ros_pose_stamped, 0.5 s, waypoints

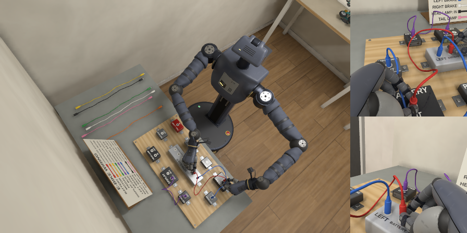R 631 229 61, 25 63 -73, 90 12 41, 0, tips 21 48 120, 15 65 128, 7 45 63, -10 43 56, -21 38 54. L 538 404 67, -5 -60 -80, -100 7 2, 0, tips 15 -37 122, 18 -58 124, 6 -45 63, -10 -42 56, -21 -38 54. Base. Camera 1057 255 1448, -38 -23 -89, -71 69 12
right_pose: {position: {x: 0.6309, y: 0.2294, z: 0.0611}, orientation: {x: -0.561, y: -0.743, z: -0.352, w: 0.099}}
right_gripper: {position: 0.0000}
right_thumb: {thumb_x: 0.0207, thumb_y: 0.0485, thumb_z: 0.1203}
right_index: {index_x: 0.0145, index_y: 0.0649, index_z: 0.1278}
right_middle: {middle_x: 0.0068, middle_y: 0.0446, middle_z: 0.0627}
right_ring: {ring_x: -0.0098, ring_y: 0.0426, ring_z: 0.0561}
right_little: {little_x: -0.0211, little_y: 0.0378, little_z: 0.0544}
left_pose: {position: {x: 0.5376, y: 0.4039, z: 0.0667}, orientation: {x: 0.649, y: -0.691, z: 0.211, w: 0.238}}
left_gripper: {position: 0.0000}
left_thumb: {thumb_x: 0.0150, thumb_y: -0.0367, thumb_z: 0.1224}
left_index: {index_x: 0.0179, index_y: -0.0579, index_z: 0.1241}
left_middle: {middle_x: 0.0061, middle_y: -0.0452, middle_z: 0.0625}
left_ring: {ring_x: -0.0103, ring_y: -0.0420, ring_z: 0.0561}
left_little: {little_x: -0.0210, little_y: -0.0383, little_z: 0.0537}
base: {forward: 0.0000, left: 0.0000, turn_left: 0.000}

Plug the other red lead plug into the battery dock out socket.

right_pose: {position: {x: 0.6305, y: 0.2318, z: 0.0633}, orientation: {x: -0.559, y: -0.744, z: -0.353, w: 0.100}}
right_thumb: {thumb_x: 0.0185, thumb_y: 0.0625, thumb_z: 0.1130}
right_index: {index_x: 0.0176, index_y: 0.0441, index_z: 0.1218}
right_ring: {ring_x: -0.0100, ring_y: 0.0420, ring_z: 0.0567}
right_little: {little_x: -0.0212, little_y: 0.0379, little_z: 0.0548}
left_pose: {position: {x: 0.5377, y: 0.4042, z: 0.0611}, orientation: {x: 0.653, y: -0.686, z: 0.201, w: 0.250}}
left_thumb: {thumb_x: 0.0191, thumb_y: -0.0576, thumb_z: 0.1134}
left_index: {index_x: 0.0200, index_y: -0.0361, index_z: 0.1146}
left_middle: {middle_x: 0.0061, middle_y: -0.0444, middle_z: 0.0632}
left_ring: {ring_x: -0.0106, ring_y: -0.0423, ring_z: 0.0556}
left_little: {little_x: -0.0202, little_y: -0.0382, little_z: 0.0541}
